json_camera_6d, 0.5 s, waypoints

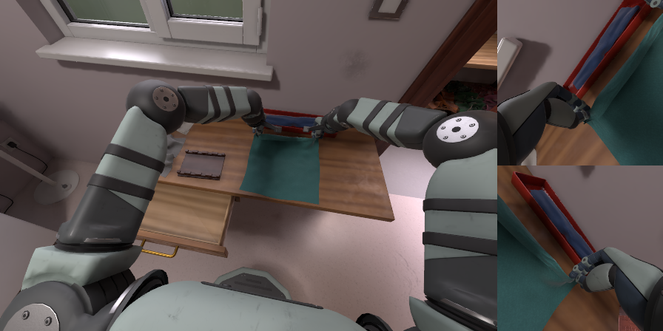R 257 -110 733, 0 58 82, 11 -81 57, 0, tips 8 43 100, 19 38 102, 4 51 107, -11 41 102. L 44 -130 744, -1 57 82, -24 80 -55, 0, tips 11 -35 103, 18 -43 106, 3 -43 105, -10 -38 103. Base. Head 10 55. Camera 1411, 0 -57 -82
{"right": {"position": [0.257, -0.110, 0.733], "rotation": [-0.994, -0.087, 0.064, 0.108, -0.812, 0.574], "gripper": 0.000, "thumb": [0.008, 0.043, 0.100], "index": [0.019, 0.038, 0.102], "middle": [0.004, 0.051, 0.107], "ring": [-0.011, 0.041, 0.102]}, "left": {"position": [0.044, -0.130, 0.744], "rotation": [0.970, 0.204, -0.130, -0.241, 0.799, -0.551], "gripper": 0.000, "thumb": [0.011, -0.035, 0.103], "index": [0.018, -0.043, 0.106], "middle": [0.003, -0.043, 0.105], "ring": [-0.010, -0.038, 0.103]}, "base": [0.000, 0.000, 0.000], "head": [0.175, 0.961]}

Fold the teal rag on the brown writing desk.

{"right": {"position": [0.258, -0.111, 0.740], "rotation": [-0.994, -0.089, 0.061, 0.108, -0.814, 0.571], "gripper": 0.000, "thumb": [0.016, 0.058, 0.091], "index": [0.016, 0.031, 0.098], "middle": [0.004, 0.039, 0.101], "ring": [-0.011, 0.041, 0.102]}, "left": {"position": [0.045, -0.131, 0.751], "rotation": [0.970, 0.204, -0.135, -0.244, 0.805, -0.540], "gripper": 0.000, "thumb": [0.016, -0.058, 0.091], "index": [0.016, -0.026, 0.097], "middle": [0.004, -0.035, 0.101], "ring": [-0.010, -0.038, 0.103]}, "base": [0.000, 0.000, 0.000], "head": [0.175, 0.961]}
